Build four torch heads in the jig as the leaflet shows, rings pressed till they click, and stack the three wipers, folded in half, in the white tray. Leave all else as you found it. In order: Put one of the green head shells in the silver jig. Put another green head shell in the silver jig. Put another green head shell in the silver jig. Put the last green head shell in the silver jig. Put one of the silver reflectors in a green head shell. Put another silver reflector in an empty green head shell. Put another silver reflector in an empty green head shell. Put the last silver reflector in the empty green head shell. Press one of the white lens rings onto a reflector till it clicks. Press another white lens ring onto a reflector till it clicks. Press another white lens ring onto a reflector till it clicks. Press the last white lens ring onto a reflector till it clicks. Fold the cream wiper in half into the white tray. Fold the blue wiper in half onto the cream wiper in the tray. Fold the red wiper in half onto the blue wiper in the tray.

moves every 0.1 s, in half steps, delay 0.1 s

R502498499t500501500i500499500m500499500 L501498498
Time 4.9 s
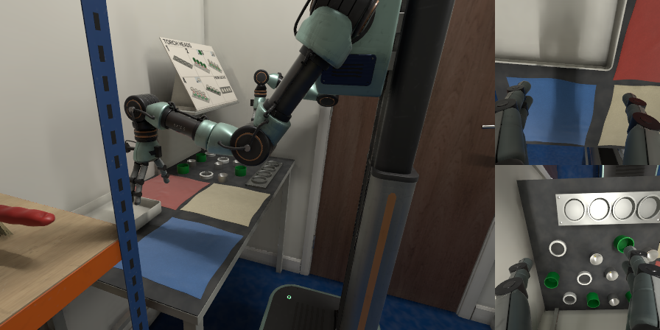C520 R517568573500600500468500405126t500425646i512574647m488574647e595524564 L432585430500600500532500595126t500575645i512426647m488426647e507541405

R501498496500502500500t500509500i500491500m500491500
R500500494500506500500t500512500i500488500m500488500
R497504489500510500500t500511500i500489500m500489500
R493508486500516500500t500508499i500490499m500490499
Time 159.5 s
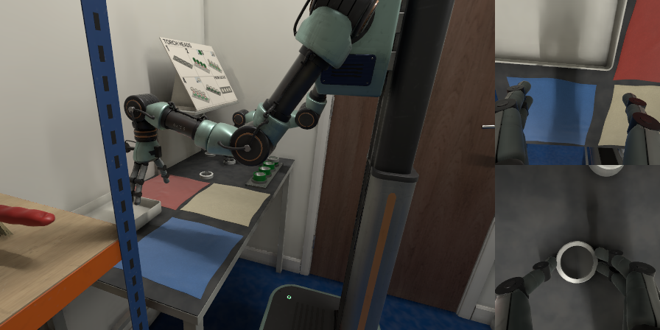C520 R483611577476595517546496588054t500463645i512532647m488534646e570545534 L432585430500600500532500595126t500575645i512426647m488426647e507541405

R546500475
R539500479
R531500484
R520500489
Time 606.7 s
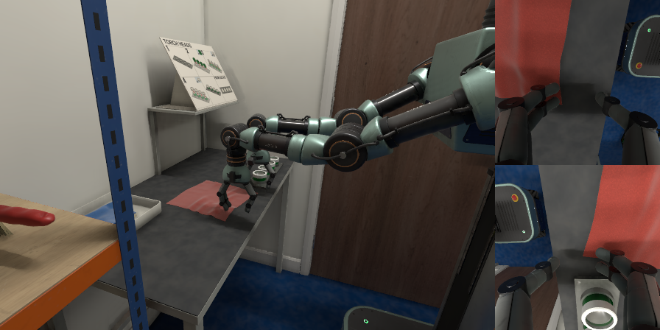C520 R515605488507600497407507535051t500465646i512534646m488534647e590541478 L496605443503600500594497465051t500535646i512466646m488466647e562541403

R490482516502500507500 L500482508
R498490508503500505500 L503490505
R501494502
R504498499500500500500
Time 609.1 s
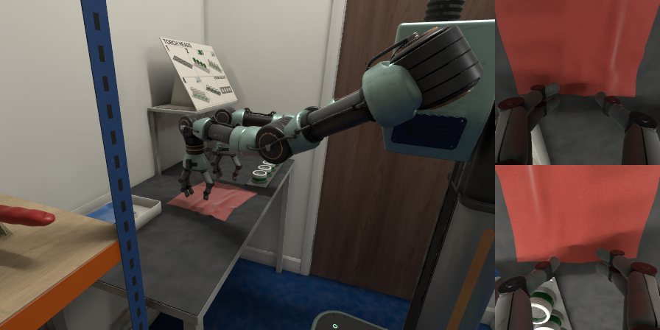C520 R483602500502600500411502546051t500465646i512534646m488534647e560540478 L461602456502600499589498454051t500535646i512466646m488466647e523540407

hold
hold
R502502499t500503500i500498500m500498500 L502502499t500497500i500502500m500502500
R504508499t500506499i500496500m500495500 L502508499t500494499i500504500m500505499
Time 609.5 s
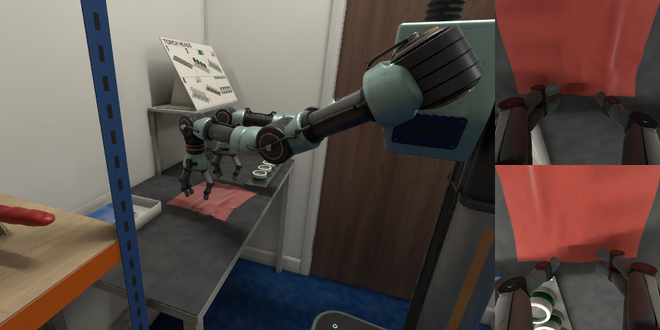C520 R483601500501600500411501546051t500465646i512534646m488534647e560540478 L461602456501600499589498454051t500535646i512466646m488466647e523540407

R506514500501500502500t500502500i500499500m500498500 L504514499501500502500t500498500i500501500m500502500
R509520498t500499500 L506520500t500501500
R507520498501498504500 L507520498501500502500m500499500
R506518500 L504518499m500499500
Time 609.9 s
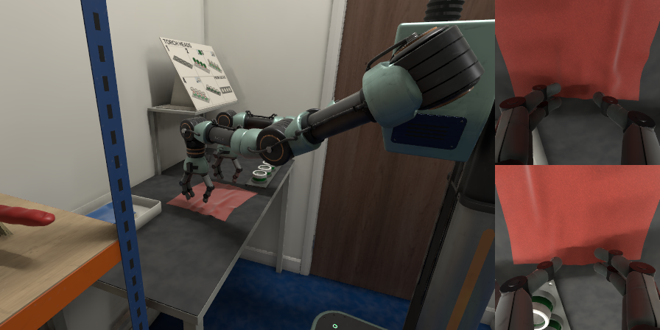C520 R484605500501600500411500546046t500469645i512532646m488532647e561542477 L461605456501600500589499454046t500532645i512468646m488468647e523541407

R504514499 L504516499
R502512499 L502512499
R502508499 L503508497
R502504499 L503504497
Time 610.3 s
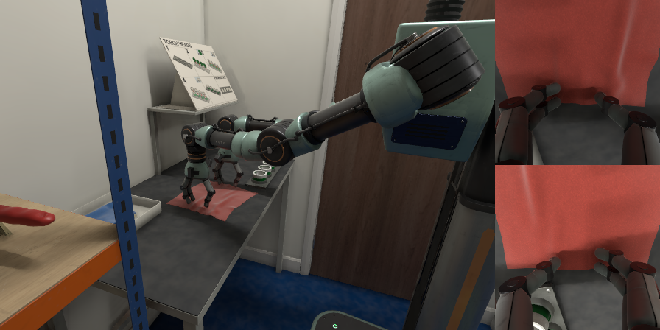C520 R484609500499600500411499546048t500467646i512533646m488532647e561543477 L462609457500600500589500454048t500533646i512468646m488468647e523541406

hold
hold
hold
R504498499 L502498499
R504500499 L502500499
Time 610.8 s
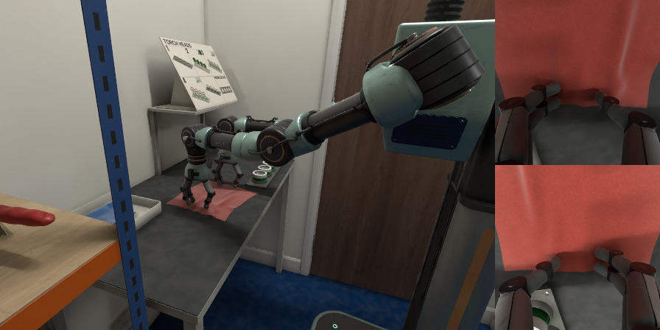C520 R484610500499600500411499546048t500467646i512533646m488532647e561543477 L462610456500600500589500454048t500533646i512468646m488468647e523541406

R504502499 L502502499
R502502499 L505502497
R502504499 L505502497
R502504499 L502504499499500502500
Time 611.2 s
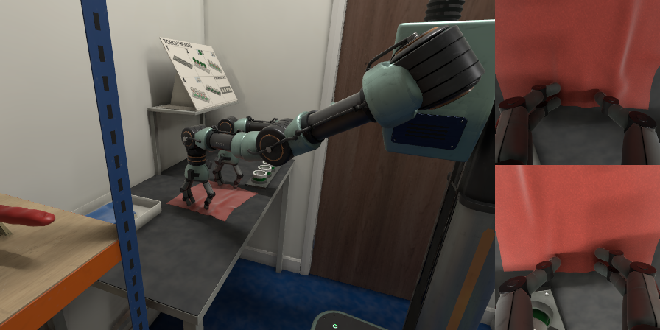C520 R484610500499600500411499546048t500467646i512533646m488532647e561543477 L462611456500600500589500454048t500533646i512468646m488468647e523541406

R502504499 L502504499
R502502499502500501500 L502502499
R504500499
R504500499 L503500497
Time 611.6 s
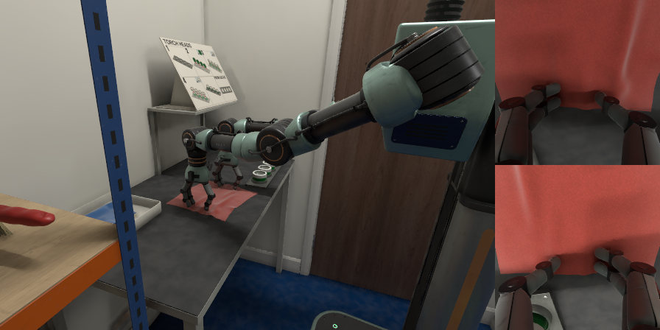C520 R484612500499600501411499546048t500467646i512533646m488532647e561543478 L462612457499600500589501454048t500533646i512468646m488468646e523541406

hold
Rt500499500
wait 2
Rt500505500i500495500m500495500 Lt500495500i500505500m500505500
hold
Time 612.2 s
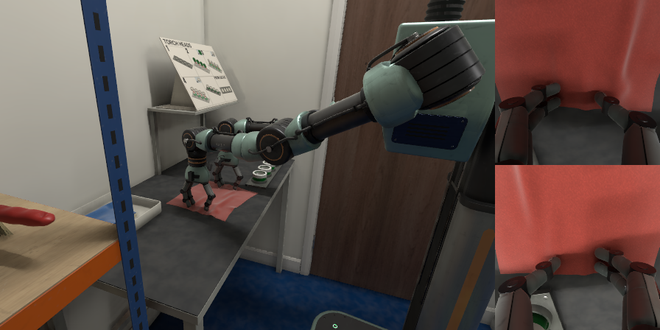C520 R484612500499600501411499546048t500467645i512533646m488532647e561543478 L462612457499600500589501454048t500533645i512468646m488468646e523540406

hold
Rt500505500i500495500m500495500 Lt500495500i500505500m500505500
Rt500505500i500495500m500495500 Lt500495500i500505500m500505500
Rt500505500i500495500m500495500 Lt500494500m500505500
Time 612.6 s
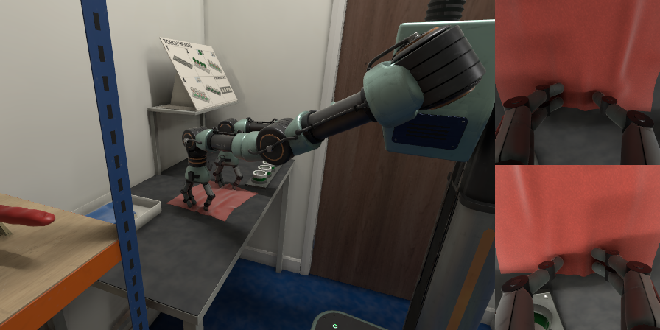C520 R485612500499600501411499546040t500471646i512527646m488528647e561543478 L462612456499600500589501454040t500530646i512473646m488472647e523540406

Rt500505500i500495500m500494500 Lt500494500i500505500m500505500
Rt500506500i500495500m500494500 Lt500494499i500505500m500505500
Ri500495500m500494500 Lt500499499m500505500
Rt500506499i500495500m500494499 Li500505500m500505500
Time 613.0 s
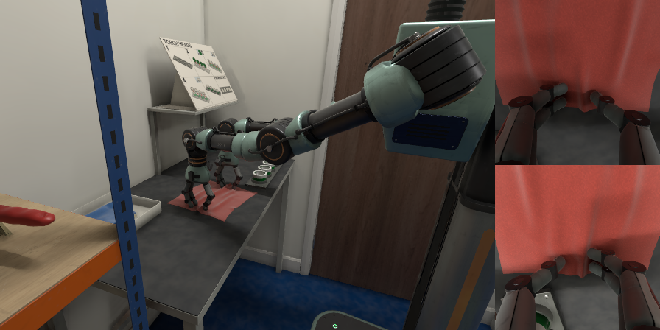C520 R485612500499600501411499546031t500474646i512521646m488523647e561543478 L462612456499600500589500454031t500527646i512479646m488477647e523540406

R500502500t500501499i500495500m500494499 Li500505500m500505500
Ri500495500m500494499 Lm500505500
Ri500495500m500495500 Li500505500m500506500
Ri500495500m500496500 Li500505500
Rt500501500i500495500m500496500 Li500505500m500507499
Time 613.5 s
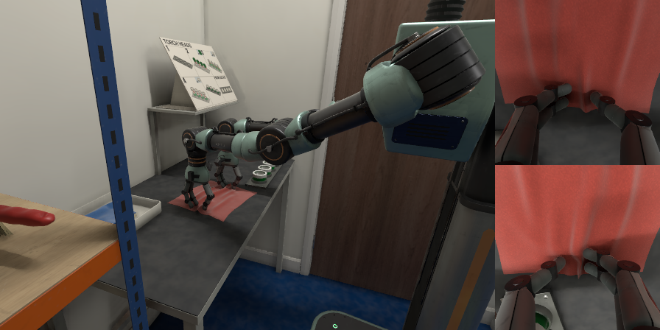C520 R484612500500600501411499546025t500474646i512516647m488517646e561542478 L461612457499600500589501454028t500527645i512484646m488480647e523540406

Ri500495500m500495500 Li500505500m500507499
Ri500494500m500495500 Li500505500m500507499
Rt500501500i500494500m500495500 Li500505500m500507499
Ri500493499m500495500 Li500505500m500506499
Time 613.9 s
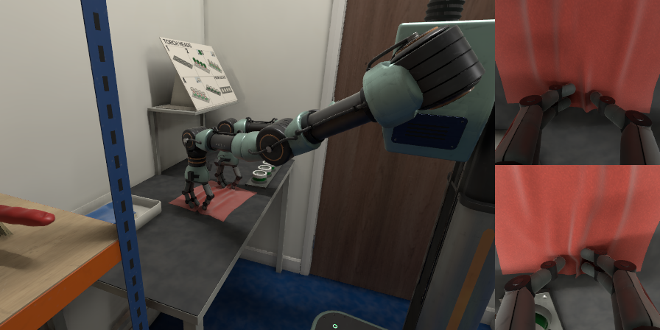C520 R484612500499600501411499546021t500474646i512512647m488512647e561543478 L461612457499600500589501454023t500527645i512490647m488484647e523540406

Ri500498499m500495500 Li500505500m500506499
Rm500495500 Li500505500m500506499
Rm500495500 Li500505500m500506500
Rm500495500 Li500506500m500505500
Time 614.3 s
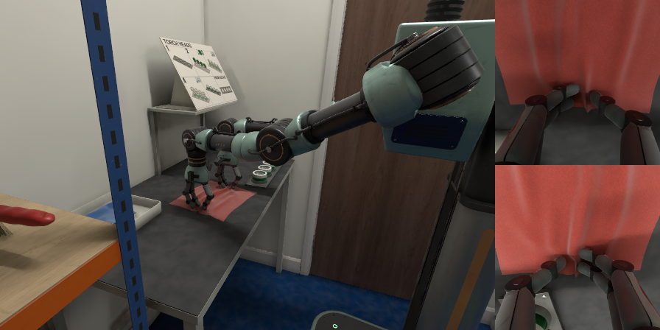C520 R484612500499600501411498546017t500474646i512511647m488507647e561543478 L461612457499600500589501454019t500527645i512494647m488488647e523540406

Rm500494500 Li500502499m500505500
Rt500507498i500494498m500494497 Lm500505500
Rt500519494i500486494m500486493 Lm500505500
Rt500529487i500478489m500478487 Lm500505500
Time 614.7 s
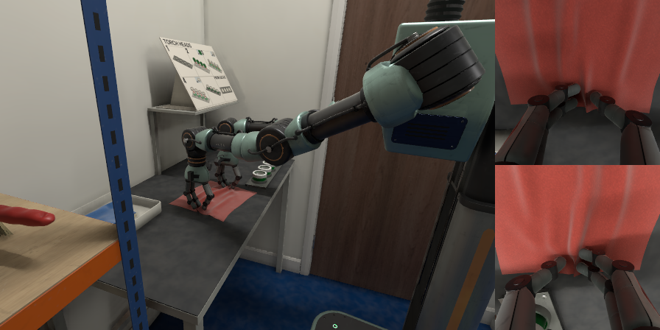C520 R484612500499600501411498546014t500475645i512509647m488504648e561543478 L461612457499600500589501454015t500527645i512496647m488494647e523540406

Rt500527487i500480489m500480488 Lt500499500i500501499m500502499
Ri500484492m500482490 Lt500487497i500510496m500510495
Lt500476491i500518490m500518489
Rm500482490 Lt500471487i500522488m500522487
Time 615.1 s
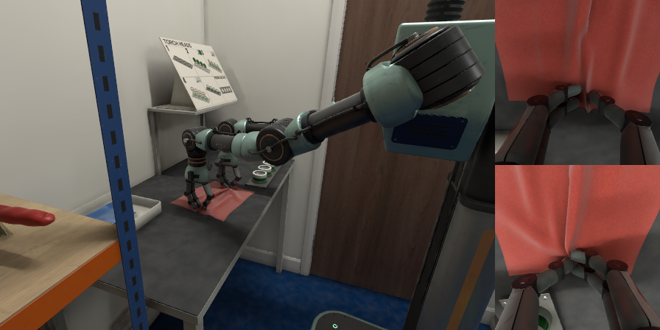C520 R484612500499600501411499546000t500487642i512499642m488498644e561543478 L461612457499600500589501454010t500525645i512498646m488496646e523540406

Rt500521489i500485492 Lt500478489i500518490m500518490
Lt500480490m500516492
hold
Rt500522489 Lt500479490m500516491
hold
Rm500482490 Li500516490
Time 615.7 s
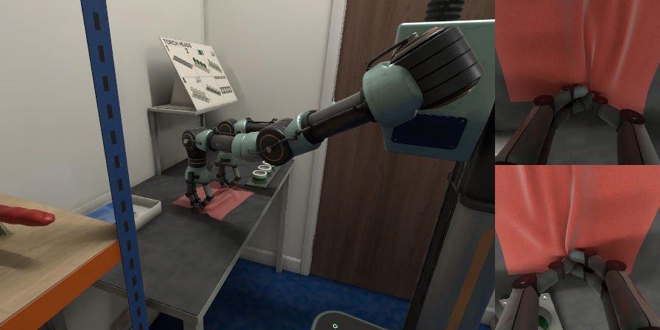C520 R484612500499600501411499546000t500487643i512498643m488497644e561543478 L462612456499600500589501454000t500515643i512506643m488505643e523541406

Rm500481489 Lt500478489
Ri500485491 Lm500516490
Rt500523488
Lt500482492i500509494m500510494
R504498499 L502496499t500496499i500490501m500490501
R504496499 Lt500510502i500471503m500474503
R502494499 L502494499t500515503i500474503m500469503
R502492499 L505492497t500516503i500472502m500472502
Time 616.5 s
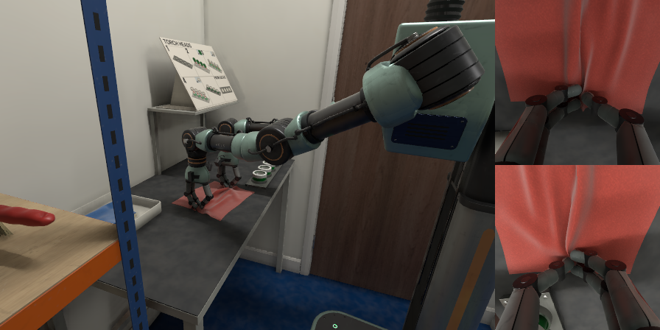C520 R484612500499600501411499546000t500487643i512498643m488497645e561543477 L461612457499600500589501454008t500518643i512492645m488492645e523540406

R502490499i500484491 L505492497t500508502m500484501
R504490499 Li500491500m500494500
R502490499 L502494499i500498500
R502492499 L502494499
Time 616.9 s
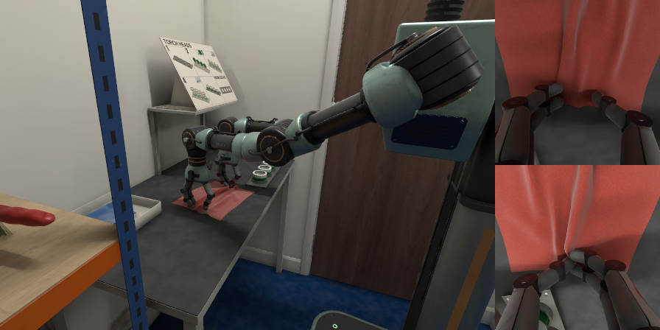C520 R484610500499600501411499546000t500487643i512498643m488496644e561543477 L462611456499600500589501454041t500529646i512471646m488472646e523541406

R502490499 L502494499
R504488499 L505492497
R504488499 L505488497
R503486497 L503484497
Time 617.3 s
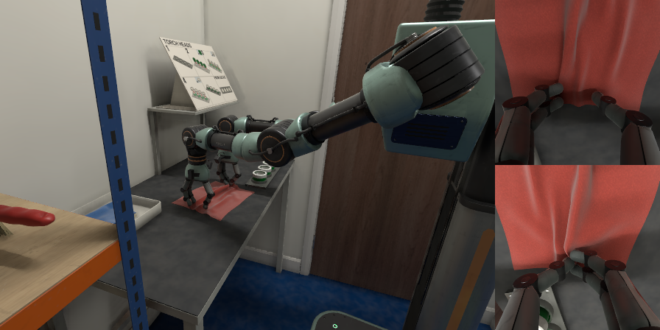C520 R484609500499600501411499546000t500487643i512498643m488496644e562544477 L462610456499600500589501454040t500529646i512472646m488472646e524541406

R502482499 L502480499
R502482499 L502478499
R504484499 L502478499
R502484499 L503480497
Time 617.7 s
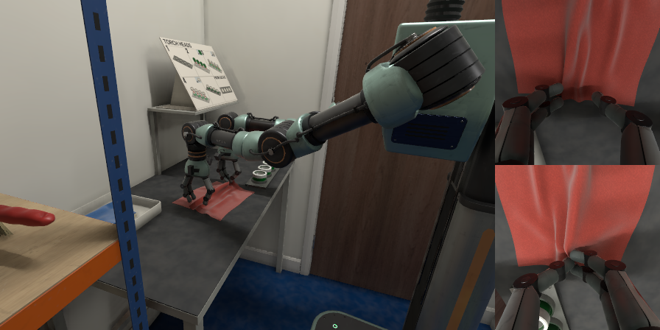C520 R484606500499600501411499546000t500487643i512498643m488496644e562544477 L462606457499600500589501454040t500529646i512472646m488472646e524542406

R502488499 L503484497
R502492499 L502490499
hold
hold
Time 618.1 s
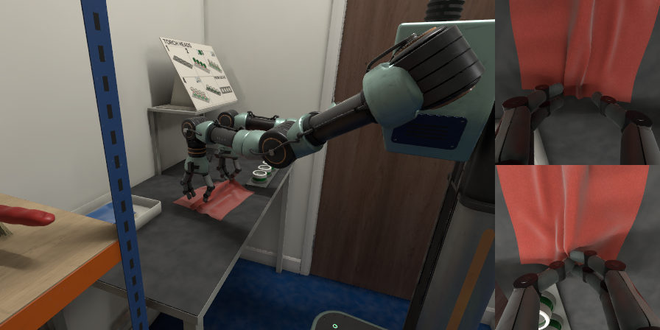C520 R484604500499600501411499546000t500487643i512498643m488496644e562544476 L462604456499600500589501454040t500529646i512472646m488472646e525542406

L502500499t500501499i500499500m500499500
R502496499 L502502499t500503499i500497500m500497500
L500504500
L500508500i500497500m500497500
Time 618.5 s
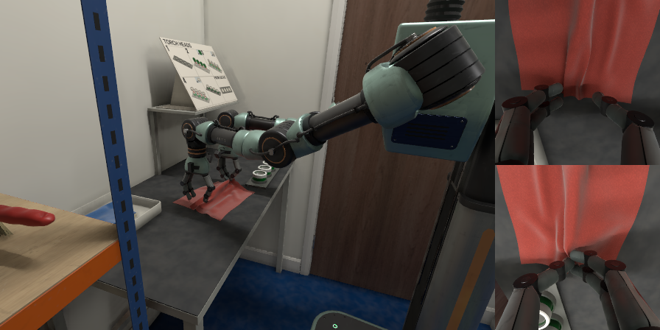C520 R484604500499600501411499546000t500487643i512498643m488496644e562544476 L462605457499600500589501454043t500531645i512471646m488471646e525542407

L500512500t500501500
L500514500501500498500
L500514500
L502512501
